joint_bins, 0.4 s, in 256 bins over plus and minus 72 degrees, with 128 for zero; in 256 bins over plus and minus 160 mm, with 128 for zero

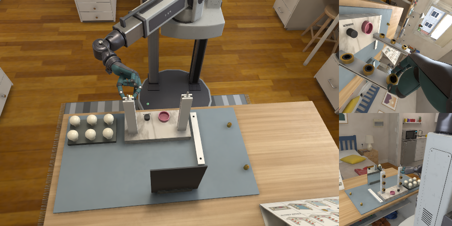R joints 43 87 82 -104 83 9, 626 -262 245, 96 4 -28, -4 100 -1, 27, tips 14 24 123, 24 65 123, 6 65 123, -8 31 76, -18 31 68. Torso joints 638. Base. Camera 1198 -164 973, -56 6 -83, 4 100 5

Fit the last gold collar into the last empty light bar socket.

128 120 131 147 127 104 31 128 128 128 128 128 128 128 128 128 128 128 128 128 128 128 128 128 128 128
